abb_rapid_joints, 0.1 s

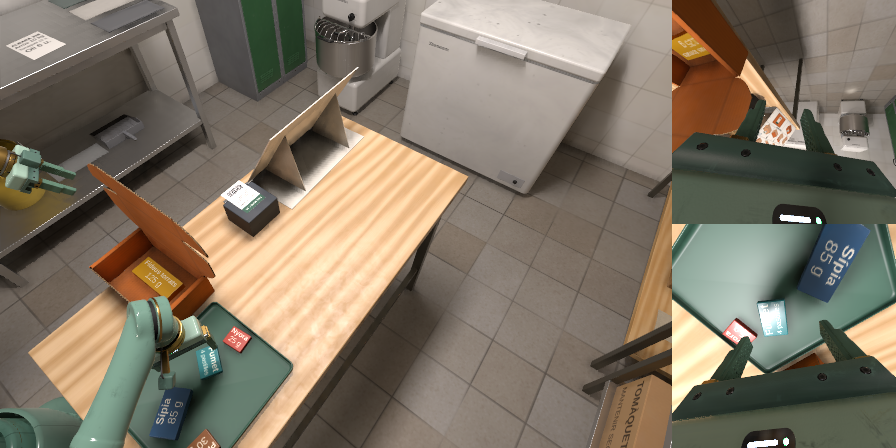R joints 119 50 -93 85 137 -119 1, 598 -322 95, 1 1 -100, -96 28 -1, 94. L joints 122 55 -82 107 110 -88 59, 625 228 205, 58 -23 -78, 36 93 0, 50. Torso joints 165. Base. Camera 657 -716 911, 42 41 -81, 71 -71 0
T_ROB_R: MoveAbsJ [119.2,50.2,-92.6,84.8,137.3,-119.0,1.4], vmax, fine, tool0;
T_ROB_R: g_MoveTo 94.4;
T_ROB_L: MoveAbsJ [122.5,55.2,-81.7,106.7,109.8,-88.2,58.6], vmax, fine, tool0;
T_ROB_L: g_MoveTo 49.7;
Set_torso [164.5];
Set_base [0.0,0.0,0.0];

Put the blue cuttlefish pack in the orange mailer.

T_ROB_R: MoveAbsJ [120.4,55.0,-95.1,91.1,137.3,-117.3,11.1], vmax, fine, tool0;
T_ROB_L: MoveAbsJ [122.5,55.1,-81.7,106.7,109.8,-88.2,58.7], vmax, fine, tool0;
Set_base [0.1,-0.1,0.0];
